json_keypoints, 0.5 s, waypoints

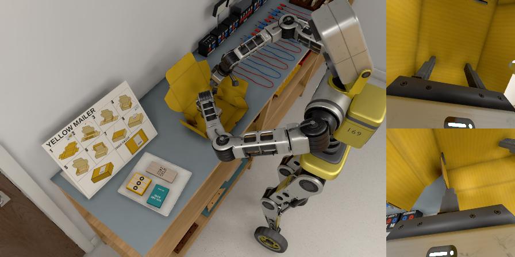R 567 -51 87, 38 -2 -93, 6 100 0, 0. L 491 93 17, -2 -29 -96, -100 8 0, 70. Base. Camera 70 925 1184, 32 -50 -80, -85 -53 0
{"right": {"points": [522.2, -49.3, 198.2, 566.8, -61.4, 87.0, 567.9, -41.5, 87.1]}, "left": {"points": [493.6, 128.5, 131.6, 446.2, 96.8, 16.8, 535.8, 89.6, 17.1]}, "base": [0.0, 0.0, 0.000]}

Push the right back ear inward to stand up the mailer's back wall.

{"right": {"points": [499.9, -47.9, 181.1, 542.2, -59.7, 69.0, 543.3, -39.6, 69.1]}, "left": {"points": [491.3, 127.8, 111.9, 443.9, 96.6, -3.0, 533.6, 89.2, -2.8]}, "base": [0.1, 0.0, 0.000]}
